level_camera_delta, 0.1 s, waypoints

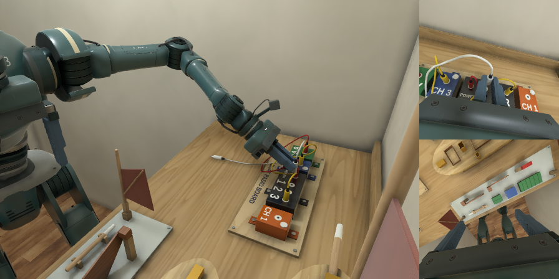R -262 225 304, 0 100 0, -68 0 -74, 110. L 202 407 587, 73 56 -39, -46 -1 -89, 12. Base. Camera 516, 0 49 87, 100 1 0

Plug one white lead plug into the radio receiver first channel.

R500499501500500500500 L500506500500500500488 B500500500
